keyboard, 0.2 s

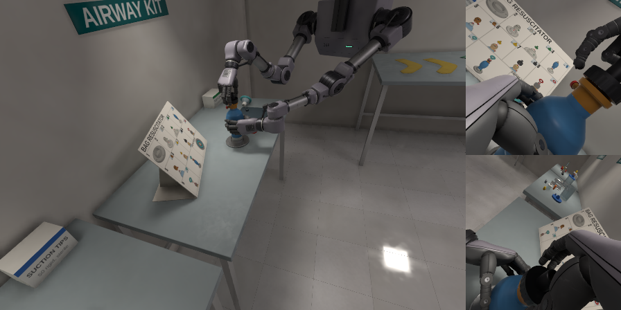R -53 408 988, -1 100 1, -45 0 -89, 64, tips 15 7 125, 24 86 125, 5 86 126, -11 40 66, -27 38 59. L -49 515 982, -49 16 86, 87 0 49, 87, tips 14 6 125, 25 -95 126, 5 -96 126, -15 -95 122, -37 -90 108. Base. Camera 654, -7 60 80, 99 12 0

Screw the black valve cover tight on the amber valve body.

R> f1 q23 L> x15
